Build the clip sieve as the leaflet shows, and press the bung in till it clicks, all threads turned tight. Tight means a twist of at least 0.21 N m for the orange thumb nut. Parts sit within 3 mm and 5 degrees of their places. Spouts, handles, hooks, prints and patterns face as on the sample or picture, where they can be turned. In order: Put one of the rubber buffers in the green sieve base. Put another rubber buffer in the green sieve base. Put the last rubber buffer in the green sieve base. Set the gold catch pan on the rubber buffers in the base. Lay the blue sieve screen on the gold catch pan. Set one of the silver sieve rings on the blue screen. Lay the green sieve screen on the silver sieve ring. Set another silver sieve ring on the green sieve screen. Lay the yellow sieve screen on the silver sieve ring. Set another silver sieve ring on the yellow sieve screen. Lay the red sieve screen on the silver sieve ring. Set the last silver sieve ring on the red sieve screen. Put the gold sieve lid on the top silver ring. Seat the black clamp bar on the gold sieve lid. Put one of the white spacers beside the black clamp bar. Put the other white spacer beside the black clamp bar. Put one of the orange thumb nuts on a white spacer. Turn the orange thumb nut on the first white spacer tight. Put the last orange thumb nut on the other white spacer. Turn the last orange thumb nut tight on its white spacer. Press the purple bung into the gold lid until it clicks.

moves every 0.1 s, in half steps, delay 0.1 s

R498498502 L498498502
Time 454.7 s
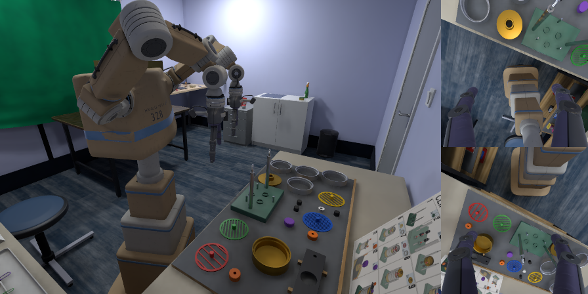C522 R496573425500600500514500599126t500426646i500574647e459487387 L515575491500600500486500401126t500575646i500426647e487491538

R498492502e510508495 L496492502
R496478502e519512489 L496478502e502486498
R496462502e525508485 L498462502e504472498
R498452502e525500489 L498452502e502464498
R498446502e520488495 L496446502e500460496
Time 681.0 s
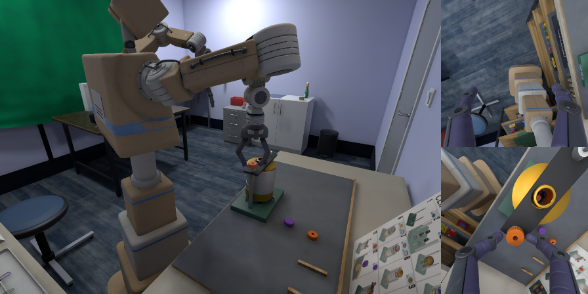C522 R528588428500600500600500508039t500472646i500527646e528497379 L478558551500600500560500420126t500575646i500426647e424474559

hold
R496498500500516500500t500506500i500495500
R498498500500536500500t500512500i500489500e500494506
R498496500500568500500t500512500i500489500
R496496500500596498500t500501499i500499499
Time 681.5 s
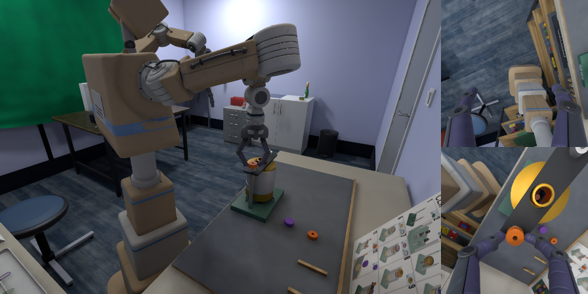C522 R528588428500600500600500496029t500478646i500523646e528497379 L478558551500600500560500420126t500575646i500426647e424474559

R496498500500608500500t500505497i500493497
R498498500500610500500t500509495i500486494e502500504
R498496500500610500500t500511496i500483494
R496496500500610500500t500513496i500483495
R496496498500608500500e500500502
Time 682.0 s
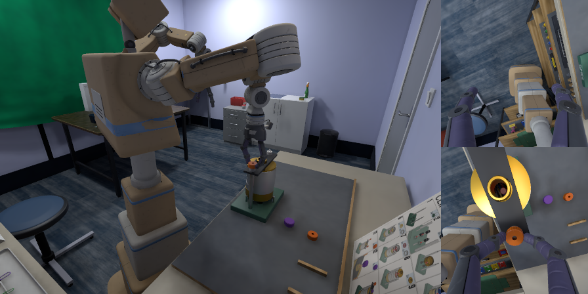C522 R528588428500600500552500414027t500478646i500522646e529497379 L478558551500600500560500420126t500575646i500426647e424474559

R496496498500608500500t500512496
R496496500500608500500
R496496500500610500500
R496496500500610500500e500494508
R496496500500610500500
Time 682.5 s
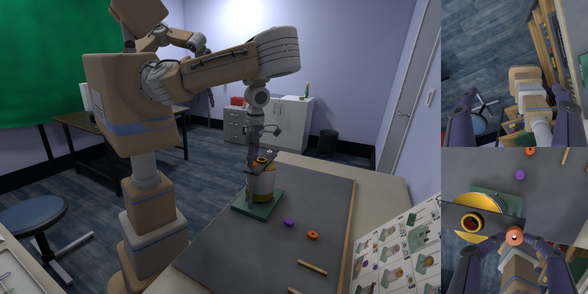C522 R528588428500600501445501417026t500478646i500521646e529498379 L478558551500600500560500420126t500575646i500426647e424474559

R496496500500610500500
R496496498500608500500
R496496498500608500500
R496496500500610500500e500494508
R496496498500608500500
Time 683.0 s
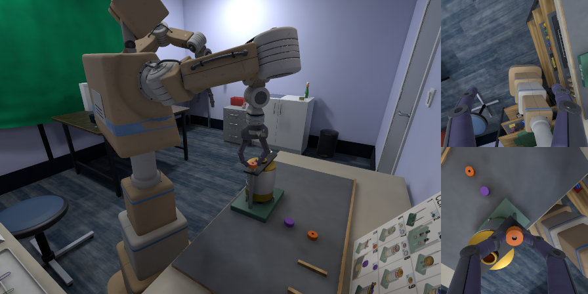C522 R528588428500600500400500505026t500478646i500521646e529498379 L478558551500600500560500420126t500575646i500426647e424474559

R496494500500610500500
R496496500500612502500
R496496500500612500500
R496494498500610500500e500498504
R496494500500608500500
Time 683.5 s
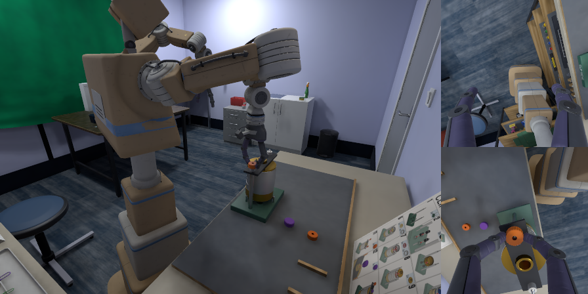C522 R528588428500600500445500584026t500479646i500521646e529499379 L478558550500600500560500420126t500575646i500426647e424474559

R496496500500610500500
R496496500500610500500e502498500
R496494500500610500500
R496494500500610500500
R496496500500610500500
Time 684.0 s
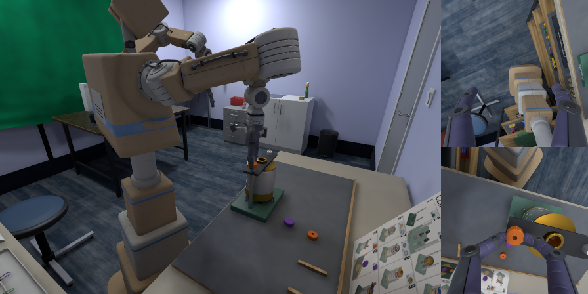C522 R528588428500600500544500590026t500479646i500522647e529499379 L478558550500600500560500420126t500575646i500426647e424474559

R496496500500602500500e500496504
R496494500500566500500
hold
Rt500508497i500489496
Rt500505499i500493498
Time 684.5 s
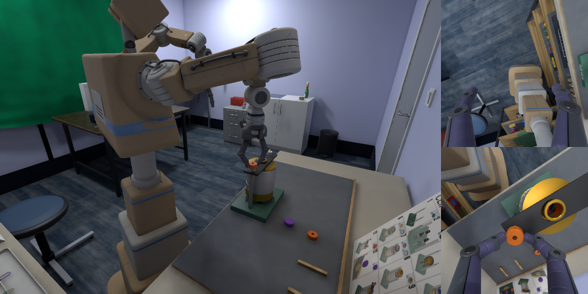C522 R528588428500600500591500541027t500479646i500522647e529499379 L478558551500600500560500420126t500575646i500426647e424474559

hold
hold
Rt500505498i500492497
R496494500
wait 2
R496496500500496498500t500504499i500494498
R496496500500486498500t500501500i500498500
R496496500500450500500t500499500i500501500
R496496500500412500500t500497500i500503500
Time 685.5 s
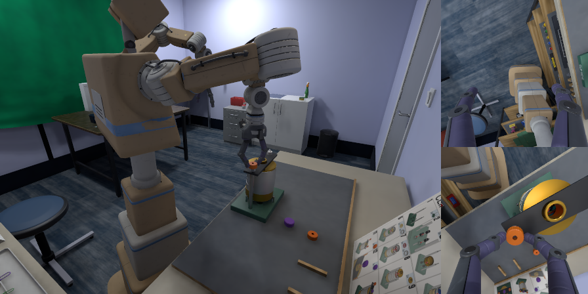C522 R528588428501600500589500545028t500478646i500523647e529499379 L478558551500600500560500420126t500575646i500426647e424474559

R496496500500394500500t500495500i500505500
R496498500500390500500e500496504
R498498500500390500500t500497500i500502500
R498496500500390500500
R496496500500392500500
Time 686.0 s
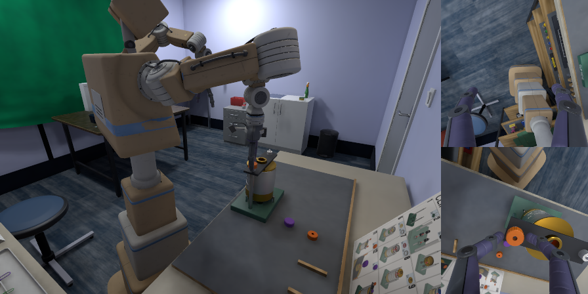C522 R528588428500600500516500599038t500473646i500528647e529499379 L478558551500600500560500420126t500575646i500426647e424474559

R496496500500392498500e500494506
R496498500500392498500
R498498500500390500500
R498496500498392500500
R496496500498390498500e502494506
